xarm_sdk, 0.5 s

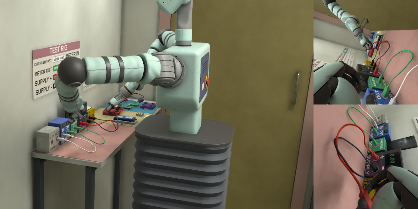R 403 -303 64, 37 -24 -90, 55 83 0, 3, tips 15 27 90, 15 48 91, 5 38 53. L 430 77 132, 42 -30 -86, 8 95 -30, 8, tips 15 -25 91, 15 -54 92, 6 -36 62. Base. Camera -278 1605 651, 22 -94 -25, -97 -24 6
right.set_servo_cartesian([402.6, -303.3, 63.8, 179.9, 26.1, 146.5])
right.set_gripper_position(31)
right.move_thumb(14.8, 27.5, 90.2)
right.move_index(15.3, 48.4, 91.2)
right.move_middle(5.4, 37.5, 52.7)
left.set_servo_cartesian([429.6, 76.5, 132.3, -161.0, 25.0, -176.4])
left.set_gripper_position(82)
left.move_thumb(15.0, -24.7, 90.8)
left.move_index(14.6, -54.0, 91.9)
left.move_middle(5.6, -36.3, 62.4)
base.move(0.0, 0.0, 0.0)

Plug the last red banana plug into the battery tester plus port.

right.set_servo_cartesian([419.5, -299.4, 64.2, 179.7, 26.0, 167.9])
right.set_gripper_position(3)
right.move_thumb(15.6, 34.8, 86.4)
right.move_index(16.2, 41.6, 87.4)
right.move_middle(5.4, 37.5, 52.6)
left.set_servo_cartesian([429.8, 76.7, 132.4, -160.9, 25.0, -176.4])
left.move_thumb(15.5, -24.4, 90.8)
left.move_index(14.4, -53.7, 91.8)
left.move_middle(5.6, -36.6, 62.0)
base.move(0.1, 0.0, 0.0)
